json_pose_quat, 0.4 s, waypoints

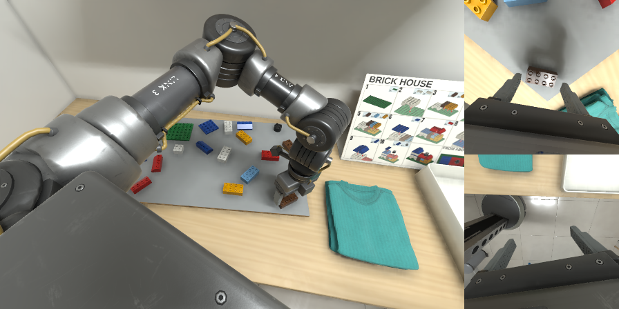R 312 -409 284, 0 0 -100, 61 -79 0, 110. L 451 46 55, 0 1 -100, 86 -51 0, 79. Base. Head 32 51. Camera 115 40 605, 53 33 -78, 53 -85 0
{"right": {"position": [0.312, -0.409, 0.284], "rotation": [0.000, 0.947, 0.322, -0.001], "gripper": 0.110}, "left": {"position": [0.451, 0.046, 0.055], "rotation": [0.002, -0.869, -0.495, -0.002], "gripper": 0.079}, "base": [0.000, 0.000, 0.000], "head": [0.558, 0.891]}

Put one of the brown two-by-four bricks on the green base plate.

{"right": {"position": [0.313, -0.409, 0.284]}, "left": {"position": [0.451, 0.048, 0.033]}}
